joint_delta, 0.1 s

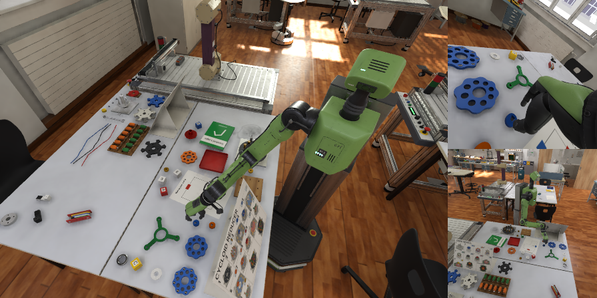R joints 9 24 98 -79 42, 516 -358 788, -1 0 -100, 77 -64 -1, 20, tips 15 23 125, 15 71 126, 6 44 74, -10 40 66. Torso joints 686. Base. Camera 820 0 1789, -55 -39 -74, -60 80 3

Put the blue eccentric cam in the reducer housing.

R488500485532501501t500500500i500500500m500500499r500500499 B500500500
